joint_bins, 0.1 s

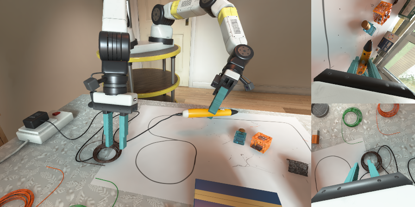R joints 11 64 -18 60 0 39 28, 780 -424 43, 20 -19 -96, -71 -70 -1, 32. L joints 8 76 22 61 51 35 -2, 828 -113 69, 33 -80 -51, 55 -27 79, 31. Camera 1189 -503 368, -79 41 -46, 48 88 -4

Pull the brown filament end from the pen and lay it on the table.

129 131 128 125 128 128 128 74 128 128 128 128 128 128 128 0
